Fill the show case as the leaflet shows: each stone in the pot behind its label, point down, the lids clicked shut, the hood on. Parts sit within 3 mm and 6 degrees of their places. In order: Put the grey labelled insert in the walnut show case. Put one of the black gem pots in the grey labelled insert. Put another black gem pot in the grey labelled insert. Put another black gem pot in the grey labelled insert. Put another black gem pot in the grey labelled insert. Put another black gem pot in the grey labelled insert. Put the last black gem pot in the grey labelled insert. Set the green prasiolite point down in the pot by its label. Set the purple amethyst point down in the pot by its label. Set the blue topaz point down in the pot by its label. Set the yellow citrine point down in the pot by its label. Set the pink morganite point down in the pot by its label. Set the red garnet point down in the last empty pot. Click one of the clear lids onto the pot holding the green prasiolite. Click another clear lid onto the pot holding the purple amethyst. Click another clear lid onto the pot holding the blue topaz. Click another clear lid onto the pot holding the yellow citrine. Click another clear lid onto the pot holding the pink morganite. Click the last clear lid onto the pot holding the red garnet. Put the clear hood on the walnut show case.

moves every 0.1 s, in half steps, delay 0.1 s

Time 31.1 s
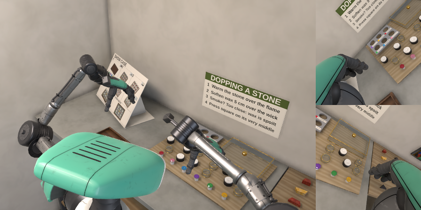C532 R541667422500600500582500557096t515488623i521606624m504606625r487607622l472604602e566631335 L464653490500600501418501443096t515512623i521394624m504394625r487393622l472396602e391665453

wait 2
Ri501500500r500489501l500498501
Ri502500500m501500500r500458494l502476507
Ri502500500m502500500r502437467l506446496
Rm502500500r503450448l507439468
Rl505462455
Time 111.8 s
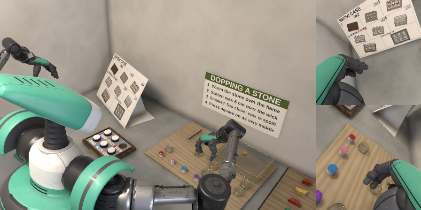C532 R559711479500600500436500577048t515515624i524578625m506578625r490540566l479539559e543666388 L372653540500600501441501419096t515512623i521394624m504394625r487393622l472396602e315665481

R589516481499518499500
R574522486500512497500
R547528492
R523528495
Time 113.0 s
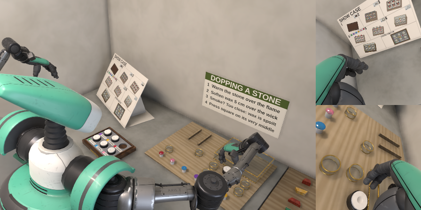C532 R581722475500600500449500586047t515516624i524578625m506578625r490540566l479539559e542670395 L372653540500600501441501419096t515512623i521394624m504394625r487393622l472396602e315665481

R500522500t500505500i500495500m500495500
Rt500504500i500495500m500495500
Rt500504500i500495500m500495500
Rt500501500i500499500m500499500
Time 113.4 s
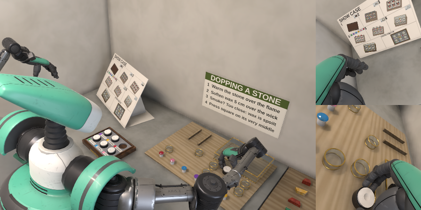C532 R581727475501600500448501586036t515521625i524572625m506572626r490540566l479539559e541672395 L373653540500600501441501419096t515512623i521394624m504394625r487393622l472396602e315665481

Rt500507499i499498500m500498499r500500499l500500499
Rt500513497i499496499m500496498r500500497l500500497
R499496499t501516496i499493498m500493497
R499480499t501514497r500500497l501500497
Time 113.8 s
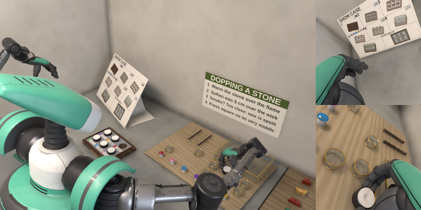C532 R581727475501600500448501586034t515522624i524571626m506571625r490540564l479539557e541672395 L373653540500600501441501419096t515512623i521394624m504394625r487393622l472396602e315665481

R500460500t501514497i499491498m500491498r500500497l501501498e502478493
R491444502l501501498
R478436506500496500500m500492498r500500497l500500498
R451444515500490500500
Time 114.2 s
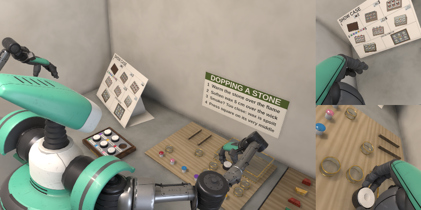C532 R580718475501600500448501586033t515522624i524570625m506570626r491540561l479540555e542669393 L373653540500600501441501419096t515512623i521394624m504394625r487393622l472396602e315665481

R427454524500482500500t501515497i499492499r500500497l500500498
R408470530500476500500
R401482534500472500500e499494501
R398492534500470500500r499501499l500501499e498494510
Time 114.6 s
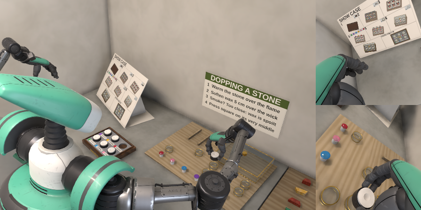C532 R564709480501600500437501577033t515522624i524570626m506570626r491540558l479540552e543666391 L372653540500600501441501419096t515512623i521394624m504394625r487393622l472396602e315665481

R397496532501470501500
R397500532500470503500
R398500534499470501500r500501499l500501499
R398500534500470500500
